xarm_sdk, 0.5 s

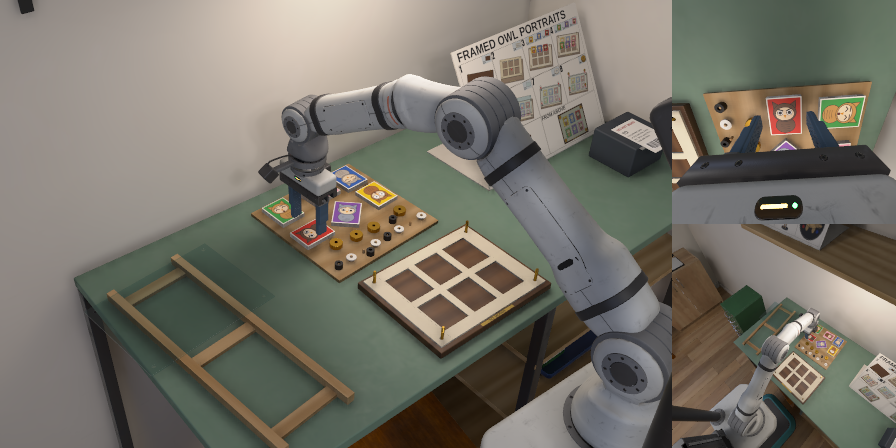R 706 132 57, 0 0 -100, 99 12 0, 62. Base. Camera -319 810 1032, 63 -46 -63, -58 -81 0
arm.set_servo_cartesian([706.3, 132.5, 57.0, 180.0, -0.2, 97.0])
arm.set_gripper_position(479)
base.move(0.0, 0.0, 0.0)

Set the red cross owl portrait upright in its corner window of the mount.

arm.set_servo_cartesian([708.2, 122.0, 26.9, 180.0, -0.2, 96.5])
base.move(0.1, 0.0, 0.0)
